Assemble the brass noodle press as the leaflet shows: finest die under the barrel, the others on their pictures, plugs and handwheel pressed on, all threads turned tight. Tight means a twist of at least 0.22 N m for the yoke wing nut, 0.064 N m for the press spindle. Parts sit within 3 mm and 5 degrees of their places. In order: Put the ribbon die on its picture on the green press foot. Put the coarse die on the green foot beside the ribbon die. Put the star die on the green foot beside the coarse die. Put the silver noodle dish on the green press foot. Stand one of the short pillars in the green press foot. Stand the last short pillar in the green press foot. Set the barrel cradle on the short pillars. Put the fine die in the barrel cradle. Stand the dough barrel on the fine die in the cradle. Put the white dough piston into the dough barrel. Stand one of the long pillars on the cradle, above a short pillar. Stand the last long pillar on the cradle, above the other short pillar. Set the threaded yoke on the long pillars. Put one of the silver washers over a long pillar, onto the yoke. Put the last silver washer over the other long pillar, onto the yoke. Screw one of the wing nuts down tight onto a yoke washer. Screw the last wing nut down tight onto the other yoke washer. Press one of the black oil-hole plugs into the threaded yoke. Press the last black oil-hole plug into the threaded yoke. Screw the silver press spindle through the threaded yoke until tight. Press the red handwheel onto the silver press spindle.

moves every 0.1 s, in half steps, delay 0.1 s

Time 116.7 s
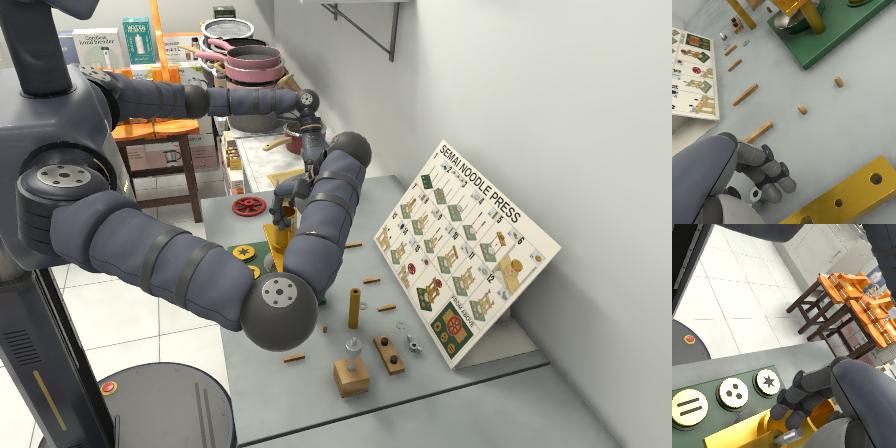C535 R483633440498600504417496556033t514523624i524571625m506571625r490540566l478540558e486604355 L485670546500600501467499594040t515480624i523425625m506426625r490459566l479461560e403620561

R558448463497506500500e499468489
R586492446499508499500l501499501e493488481
R600520437499508499500e490500478
R600530437499510499500
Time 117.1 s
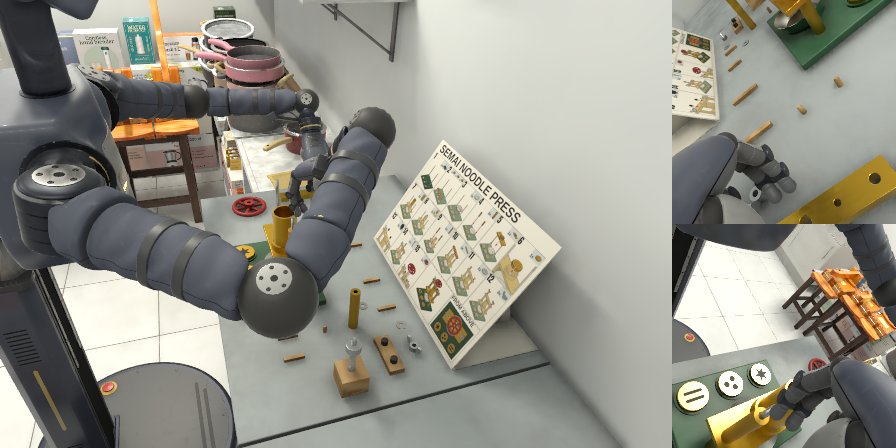C535 R494623433499600502420498560033t514523624i524571625m506571625r490540566l478540559e486598353 L485670546500600501467499594040t515480624i523425625m506426625r490459566l479461560e403620561

R585552447496510499500
R566574460496508499500
R537592477497506497500
R512594492
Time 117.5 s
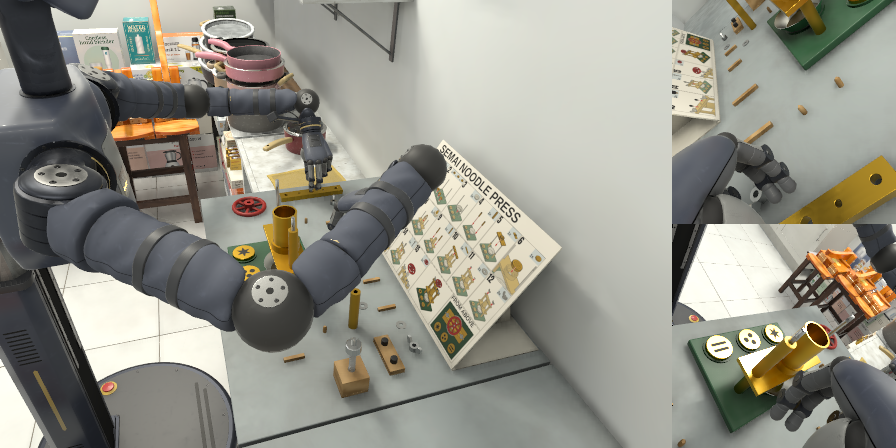C535 R512633422499600501424499565033t514523624i524571625m506571625r490540566l479539559e485601350 L485670546500600501467499594040t515480624i523425625m506426625r490459566l479461560e403620561

R500576500
R499552501e496512496
R499526501e499504499
hold
